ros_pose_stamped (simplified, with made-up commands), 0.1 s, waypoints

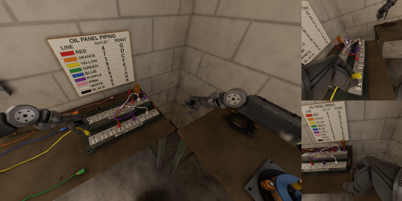R 501 -171 177, -22 65 -73, 97 22 -10, 17, tips 13 19 105, 13 60 105, 5 36 62, -8 34 56, -18 33 50. L 404 292 146, -21 -32 -92, -90 44 5, 5, tips 14 -27 104, 13 -51 105, 6 -38 53, -9 -36 47, -18 -35 43. Base. Head 0 42. Camera 136 1 572, 74 0 -67, 0 -100 0
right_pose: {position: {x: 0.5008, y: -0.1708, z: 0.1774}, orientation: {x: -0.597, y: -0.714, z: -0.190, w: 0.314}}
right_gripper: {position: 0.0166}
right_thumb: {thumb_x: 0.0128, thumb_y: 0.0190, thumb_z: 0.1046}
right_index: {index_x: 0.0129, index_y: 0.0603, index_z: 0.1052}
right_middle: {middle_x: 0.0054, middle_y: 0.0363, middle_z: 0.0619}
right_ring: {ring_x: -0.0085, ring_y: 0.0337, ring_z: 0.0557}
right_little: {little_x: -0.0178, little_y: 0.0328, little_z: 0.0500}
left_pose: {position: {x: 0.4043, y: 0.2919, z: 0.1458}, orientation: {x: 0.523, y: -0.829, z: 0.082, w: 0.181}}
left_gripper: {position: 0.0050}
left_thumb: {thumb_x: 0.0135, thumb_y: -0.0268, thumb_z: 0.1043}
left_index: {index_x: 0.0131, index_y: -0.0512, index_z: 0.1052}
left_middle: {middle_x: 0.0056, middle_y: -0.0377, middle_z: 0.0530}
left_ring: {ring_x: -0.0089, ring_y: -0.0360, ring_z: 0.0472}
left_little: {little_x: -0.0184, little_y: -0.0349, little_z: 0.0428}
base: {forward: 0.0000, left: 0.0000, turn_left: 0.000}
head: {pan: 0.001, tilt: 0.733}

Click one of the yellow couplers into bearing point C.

right_pose: {position: {x: 0.5008, y: -0.1708, z: 0.1774}, orientation: {x: -0.596, y: -0.713, z: -0.190, w: 0.315}}
right_gripper: {position: 0.0165}
right_thumb: {thumb_x: 0.0127, thumb_y: 0.0187, thumb_z: 0.1047}
right_index: {index_x: 0.0126, index_y: 0.0604, index_z: 0.1050}
right_middle: {middle_x: 0.0054, middle_y: 0.0361, middle_z: 0.0619}
right_little: {little_x: -0.0185, little_y: 0.0338, little_z: 0.0484}
left_pose: {position: {x: 0.4201, y: 0.2932, z: 0.1543}, orientation: {x: 0.486, y: -0.860, z: 0.050, w: 0.146}}
left_gripper: {position: 0.0000}
left_thumb: {thumb_x: 0.0151, thumb_y: -0.0320, thumb_z: 0.1032}
left_index: {index_x: 0.0138, index_y: -0.0468, index_z: 0.1041}
left_middle: {middle_x: 0.0056, middle_y: -0.0368, middle_z: 0.0548}
left_ring: {ring_x: -0.0089, ring_y: -0.0350, ring_z: 0.0489}
left_little: {little_x: -0.0183, little_y: -0.0339, little_z: 0.0447}
base: {forward: -0.0001, left: -0.0001, turn_left: 0.000}
head: {pan: -0.005, tilt: 0.735}
